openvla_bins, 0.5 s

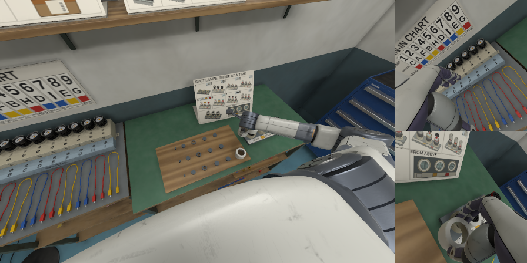R 272 -9 773, 0 57 82, 63 -64 45, 51, tips 15 15 125, 24 81 125, 5 80 125, -10 43 56, -22 42 51. L -571 126 334, 0 57 82, 37 76 -53, 96, tips 15 12 123, 21 -106 124, 4 -106 125, -13 -107 122, -28 -104 102. Base. Head -22 55. Camera 747, 0 -57 -82

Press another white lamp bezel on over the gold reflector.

199 93 134 128 127 127 96 128 128 128 128 128 128 128 128 128 128 128 128 128 128 128 128 128 128 128 128 128 255 128 128 128 128 128 128 128 128 128 128 128 128 128 128 128 128 128 128 128 128
